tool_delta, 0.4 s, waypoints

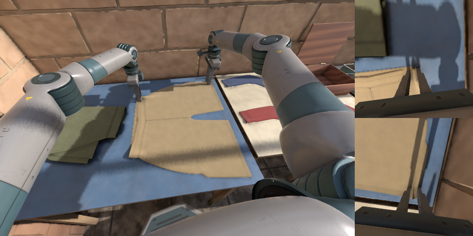R 199 551 757, 0 100 0, -14 0 99, 22. L -217 551 602, 0 100 0, -12 0 99, 22. Base. Head -19 50. Camera 566, 0 77 63, 100 0 0

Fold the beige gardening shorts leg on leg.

R499495504500500500492 L501494504500500500492 B500500500
